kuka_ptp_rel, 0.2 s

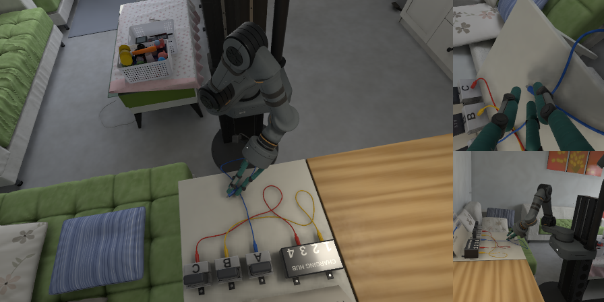R joints 48 -89 22 131 -77 65 -20, 486 -116 792, 37 -62 -69, -92 -14 -37, 25. Torso joints 559. Base. Camera 790 -115 1582, -50 0 -86, 15 98 -9

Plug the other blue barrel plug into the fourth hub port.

PTP_REL {A1 0.43, A2 -0.31, A3 1.36, A4 0.27, A5 -0.74, A6 -1.06, A7 2.04}
